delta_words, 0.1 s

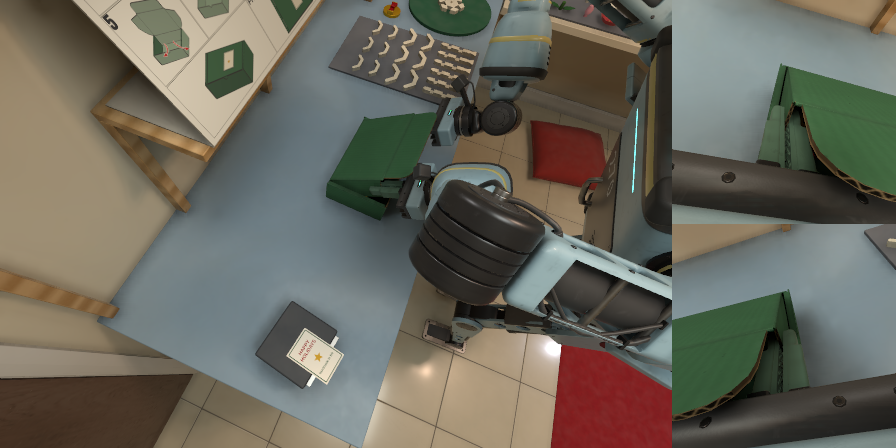R 206 609 551, -78 52 36, 43 2 90, 2. L 120 612 367, -78 53 34, 40 -2 92, 2. Base. Camera 726, 4 91 41, 100 -5 0

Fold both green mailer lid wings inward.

R left 5 up 10 away 3 tipnear 3 tipright 6 close 1 L left 7 up 10 away 1 tipnear 3 tipright 6 close 2 B500500500
